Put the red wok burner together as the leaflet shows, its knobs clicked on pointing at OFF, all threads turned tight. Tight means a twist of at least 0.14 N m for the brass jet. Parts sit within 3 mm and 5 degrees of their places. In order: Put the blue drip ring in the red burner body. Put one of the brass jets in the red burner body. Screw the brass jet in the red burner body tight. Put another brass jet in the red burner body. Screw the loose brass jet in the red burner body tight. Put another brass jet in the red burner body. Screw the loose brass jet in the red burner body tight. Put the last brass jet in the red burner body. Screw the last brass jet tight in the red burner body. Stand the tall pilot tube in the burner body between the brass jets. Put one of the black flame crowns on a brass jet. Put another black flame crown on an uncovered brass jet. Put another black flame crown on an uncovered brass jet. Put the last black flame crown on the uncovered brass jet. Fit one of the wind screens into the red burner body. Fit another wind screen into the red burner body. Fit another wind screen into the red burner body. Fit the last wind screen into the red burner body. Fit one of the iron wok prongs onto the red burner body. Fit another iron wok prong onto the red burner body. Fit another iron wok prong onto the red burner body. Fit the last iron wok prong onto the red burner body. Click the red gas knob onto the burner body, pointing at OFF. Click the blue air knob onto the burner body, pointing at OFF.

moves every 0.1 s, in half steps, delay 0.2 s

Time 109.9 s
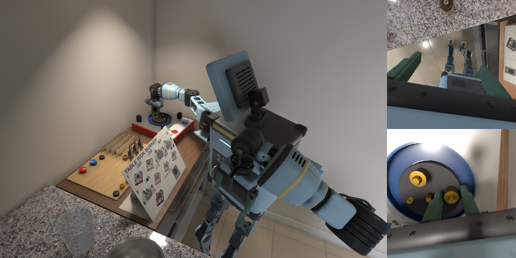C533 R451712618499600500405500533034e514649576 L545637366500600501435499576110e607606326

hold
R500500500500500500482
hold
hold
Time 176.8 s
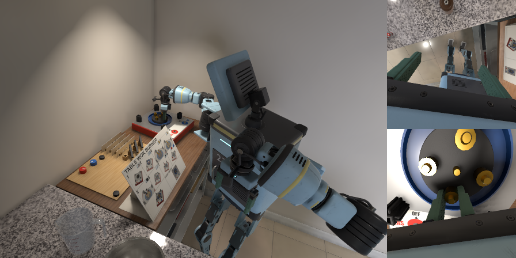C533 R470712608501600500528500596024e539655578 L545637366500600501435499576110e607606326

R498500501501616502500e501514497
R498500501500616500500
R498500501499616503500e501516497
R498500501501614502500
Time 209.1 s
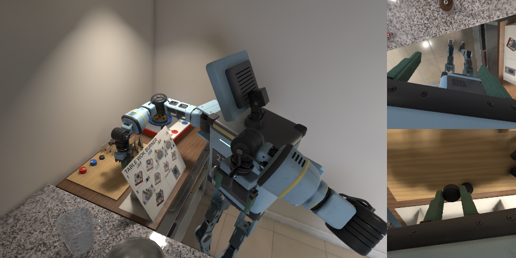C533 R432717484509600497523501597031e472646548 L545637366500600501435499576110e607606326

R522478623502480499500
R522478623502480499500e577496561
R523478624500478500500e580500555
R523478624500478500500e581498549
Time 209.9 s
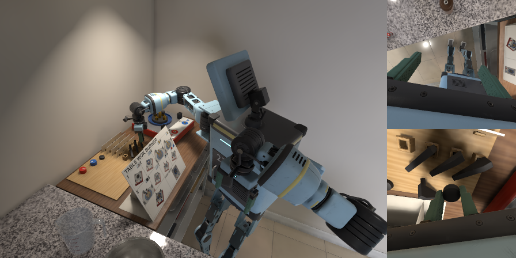C533 R442708538510599500491501600031e506643573 L545637366500600501435499576110e607606326

R522476623501478502500e554494516
R523478624501478502500e547494512
R523478624500478500500e537494509
R522478623502478499500e525494505
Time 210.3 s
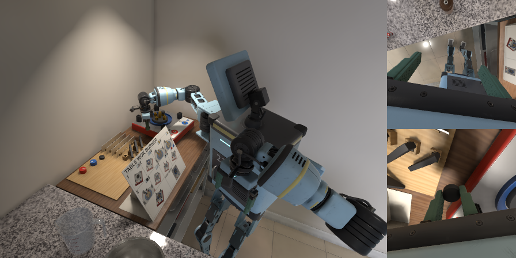C533 R448703566509600502475501597031e519642577 L545637366500600501435499576110e607605326

R520478619503480501500e518492502
R520482612503480501500e510494501
R518500591502484499500
R512516564500488500500
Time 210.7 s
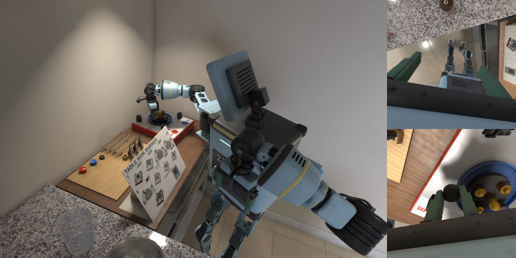C533 R453698592509600503460500592031e523641578 L545637366500600501435499576110e607606325

R505516533
R501506509
hold
hold
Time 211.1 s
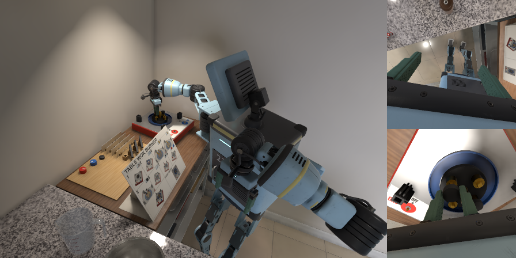C533 R455700604509600504454501589031e522641578 L545637366500600501435499576110e607606326

R500508500502500499500
R500516500
R500518500
R502516499
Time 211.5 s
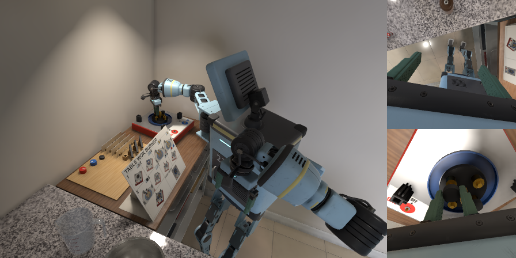C533 R455701604510599505454500589031e522641578 L545637366500600501435499576110e607606326

R502516499
R500518500
R498516501
R500512500
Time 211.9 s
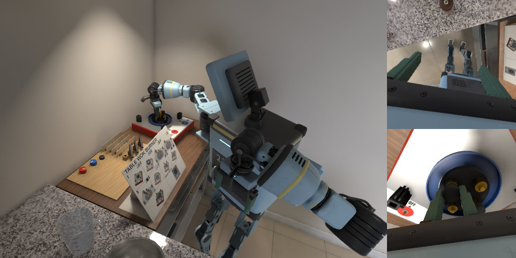C533 R455705604510599505454500589031e522642578 L545637366500600501435499576110e607606326

R500506500
R500504500
hold
hold
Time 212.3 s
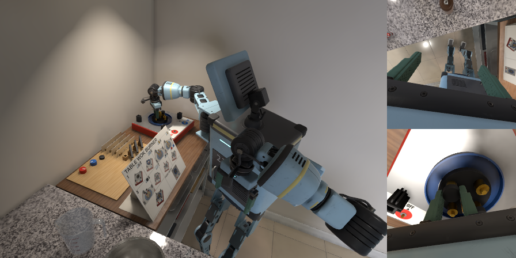C533 R455707604510599505454500589031e522643577 L545637366500600501435499576110e607606326

R500500500
hold
hold
hold
R500500500500500500514
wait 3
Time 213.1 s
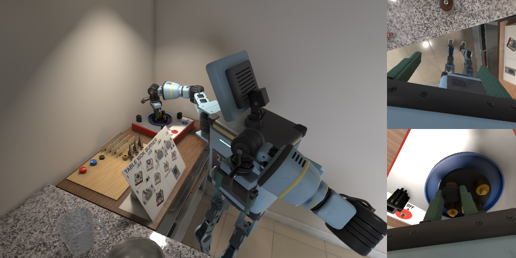C533 R455707604510599505454500589045e522643577 L545637366500600501435499576110e607606326

R500492500
R500474500
R492462488501500502500
R472464461499500506500
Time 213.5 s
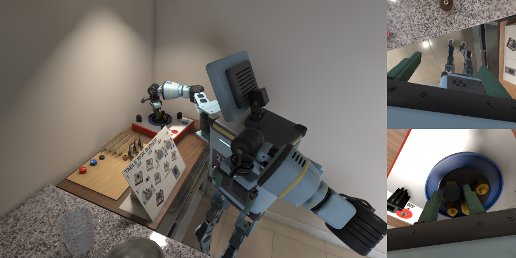C533 R455704604509599505454500589045e522642578 L545637366500600501435499576110e607606326

R451480434496498508500e481502496
R436500415494498509500e469512494
R426514405493498512500e461514492
R425518403493498512500e456512488
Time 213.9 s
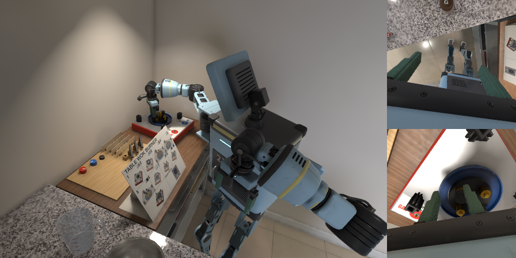C533 R446700591504600503453500588045e519641577 L545637366500600501435499576110e607606326

R427518402493496512500e449512486
R427518402493496512500e447510482
R425516403493498512500e448508480
R427518402493498512500e443508476
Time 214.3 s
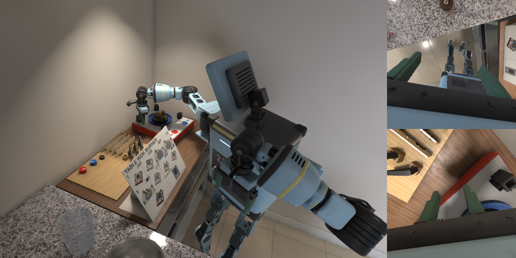C533 R429704570495600498451499587045e508644574 L545637366500600501435499576110e607606326

R427516402492498513500e443504473
R428516404492498513500e437502467
R425516403493498512500e433502461
R426516405493496512500
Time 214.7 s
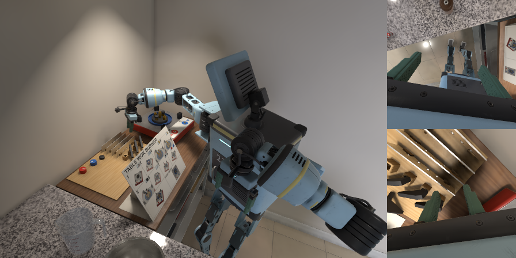C533 R413708549487599492450500587045e495645567 L545637366500600501435499576110e607606325

R427516402492496513500
R428520404493498512500
R428518404493498512500
R431520409493498512500
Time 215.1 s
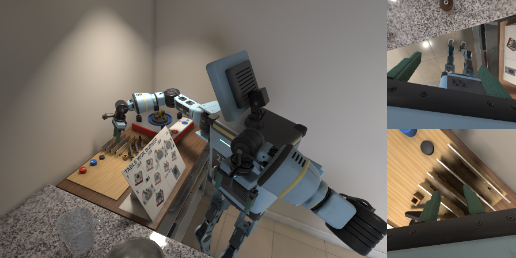C533 R396711527479597487448500585045e480645557 L545637366500600501435499576110e607606326

R443530423494498509500
R460544447496498508500
R478546471497500507500
R492526491
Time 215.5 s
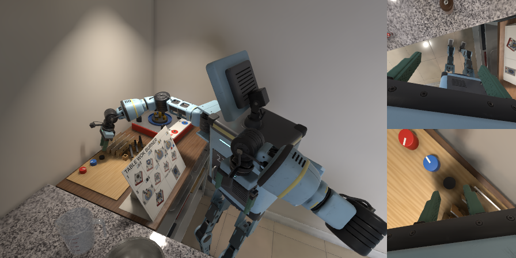C533 R384718511473595483447500585045e469647544 L545637366500600501435499576110e607606326

hold
R501500502
hold
hold
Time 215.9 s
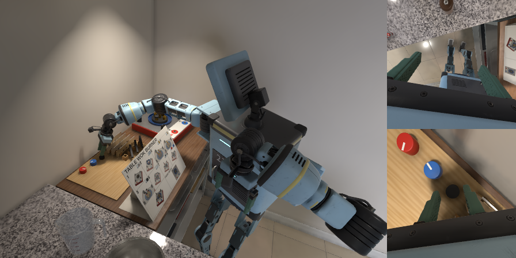C533 R383722509471594482447500585045e468648543 L545637366500600501435499576110e607606326

R501524502500498500500
R504546502
R503550501499498498500
R500538500e490508485
R500522500e493500490
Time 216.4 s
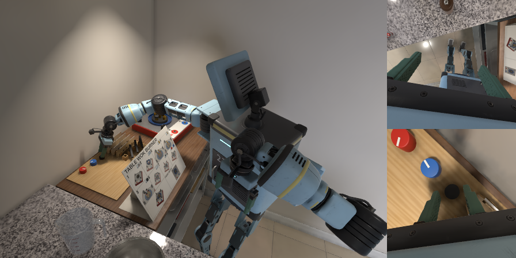C533 R383728510471594482446500584045e467650541 L545637366500600501435499576110e607606326

hold
hold
hold
R500500500500500500476
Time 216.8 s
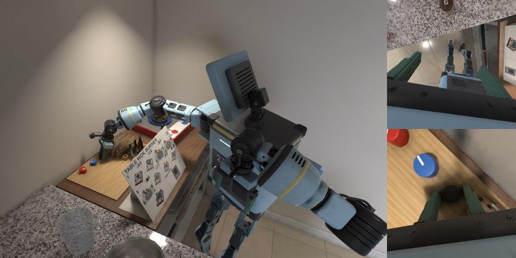C533 R383732510472594481446500584045e466650539 L545637366500600501435499576110e607606326

hold
hold
hold
R500494500
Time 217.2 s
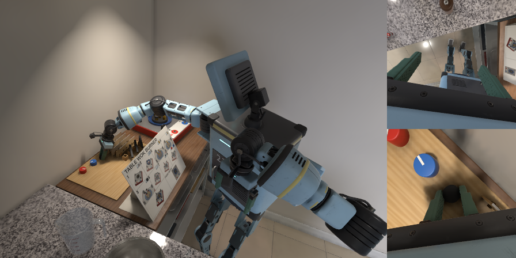C533 R383732510472594481446500584031e466650540 L545637366500600501435499576110e607606326

R500464500
R502432503500502500500
R511412519500510500500
R522410540500520500500
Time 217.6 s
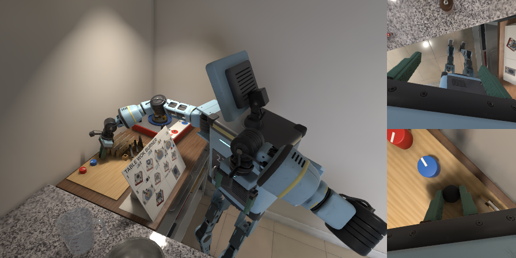C533 R383725510471594481446500584031e468648542 L545637366500600501435499576110e607606326

R541432571500528500500
R557456596500530500500
R565472611500532500500
R567480614500532500500
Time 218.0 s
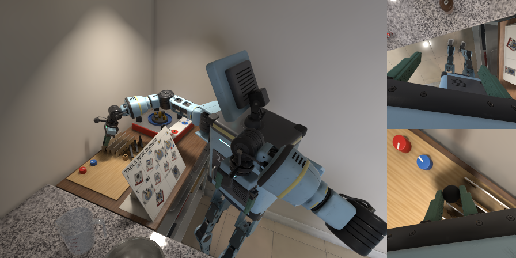C533 R392709524468594487463500593031e480645557 L545637366500600501435499576110e607606326

R569484613499532498500e584506557
R569484613499532498500e589508551
R569484613500532500500e587504543
R569484613500532500500e581498535
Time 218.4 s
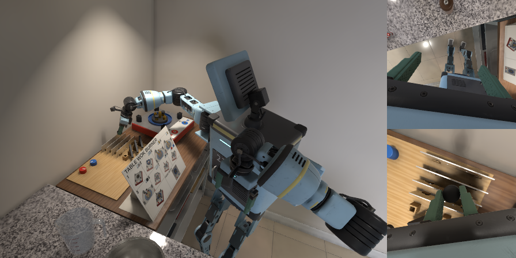C533 R407705549466594495488501599031e500646570 L545637366500600501435499576110e607606326

R569484613500532500500e578498527
R569484613502532499500e574498520
R569482613502532499500e569498516
R569482613500532500500e564496513
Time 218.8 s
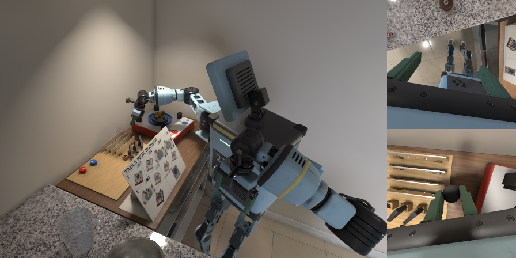C533 R423702574466594504512500599031e517645577 L545637366500600501435499576110e607606325

R570482615500532500500e559494509
R569484613500532500500e552494506
R566482610500532500500e544496504
R565488604500530500500e534496501
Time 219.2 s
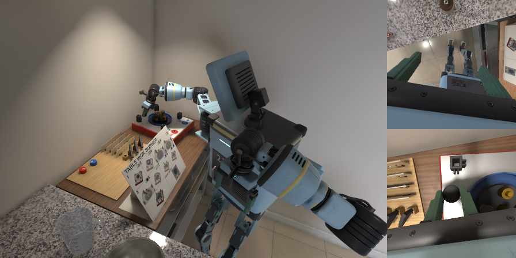C533 R438698599468594512536501593031e531644579 L545637366500600501435499576110e607606326

R554504584502524499500e524502500
R537518559502516499500
R518516531500508500500
hold
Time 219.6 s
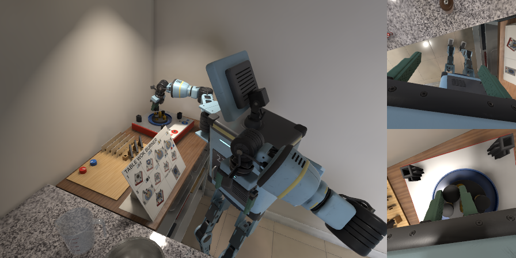C533 R450698617471594517552501585031e537645579 L545637366500600501435499576110e607605326

hold
hold
hold
hold
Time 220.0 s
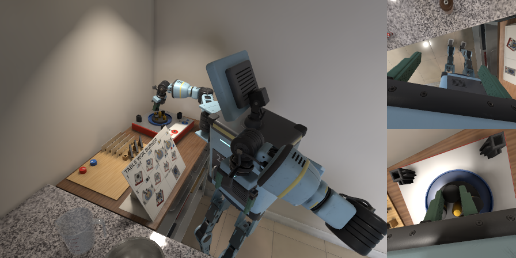C533 R451699619471594518553501585031e537645579 L545637366500600501435499576110e607606326

R498510501
R498518501
R500520500503500501500
R500520500
R500520500
